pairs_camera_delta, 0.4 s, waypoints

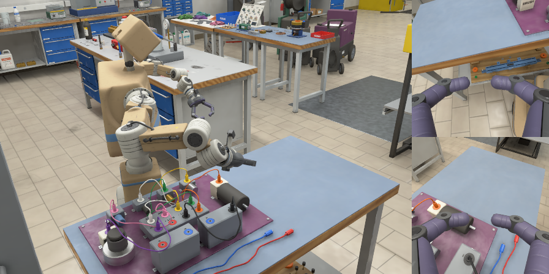R 121 81 1253, 45 14 88, 87 16 -47, 27, tips 0 -22 130, 0 21 130. L 8 -97 1897, 52 78 -36, -85 40 -36, 26, tips 0 22 130, 0 -21 131. Base. Camera 906, -4 -90 -44

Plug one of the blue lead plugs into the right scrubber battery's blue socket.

R: position x=-10 y=+9 z=-14 rotation rx=-0.6 ry=+1.9 rz=+1.9 grip=-1 thumb thumb_x=+0 thumb_y=+0 thumb_z=+0 index index_x=+0 index_y=+1 index_z=+0 | L: position x=-1 y=-4 z=+6 grip=+1 thumb thumb_x=+0 thumb_y=+0 thumb_z=+0 index index_x=+0 index_y=+0 index_z=+0
